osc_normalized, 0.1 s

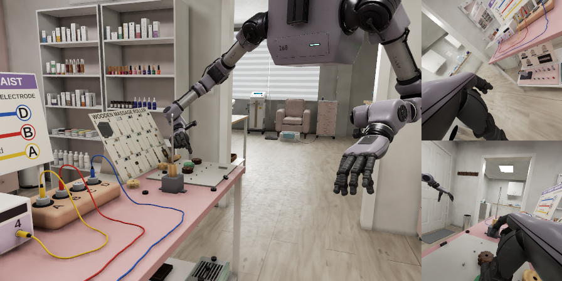R 226 -439 852, 3 65 -76, 77 47 43, 37, tips 15 11 115, 24 82 116, 5 44 74, -11 40 66, -27 38 59. L 292 316 897, 20 14 -97, -97 19 -17, 96, tips 15 12 123, 26 -105 124, 5 -106 125, -16 -106 122, -40 -102 103. Base. Camera 1018 603 1141, -65 -74 -18, -75 66 1

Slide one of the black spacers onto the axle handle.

[-0.092, -0.062, -0.011, -0.084, -0.078, 0.125, 0.21, 0.000, 0.000, 0.000, 0.000, 0.000, 0.000, 0.000, 0.000, 0.000, 0.000, 0.000, 0.000, 0.000, 0.000, 0.000, 0.000, 0.000, 0.000, 0.000, 0.000, 0.000, -1.00, 0.000, 0.000, 0.000, 0.000, 0.000, 0.000, 0.000, 0.000, 0.000, 0.000, 0.000, 0.000, 0.000, 0.000, 0.000, 0.000, 0.000, 0.000]
